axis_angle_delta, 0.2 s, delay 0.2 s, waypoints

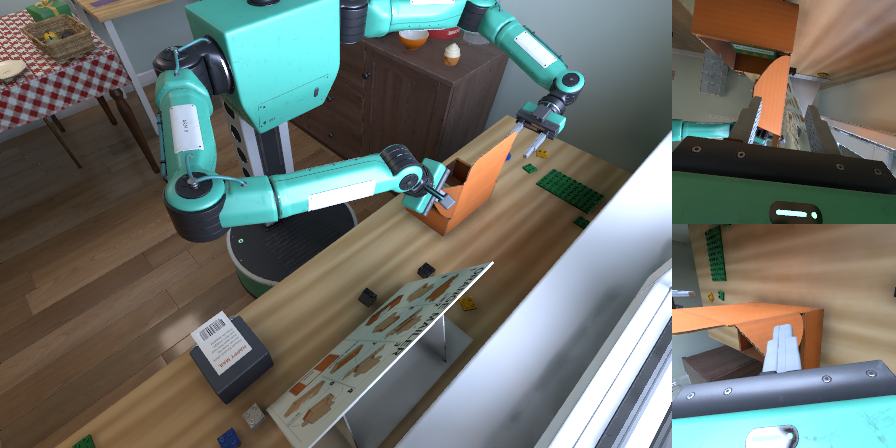R 618 79 159, 19 65 -74, 19 -76 -62, 0. L 617 383 152, 4 -88 -47, 100 4 0, 50. Base. Camera 921 -489 804, -50 40 -77, 64 77 -2

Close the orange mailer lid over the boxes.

right position: -0.9 0.9 0.1; rotation: 0.21 -0.43 -0.88 0.2
left position: -0.3 -2.3 -0.1; rotation: 0.28 -0.96 -0.06 0.3
base: 0.0 0.0 0.0
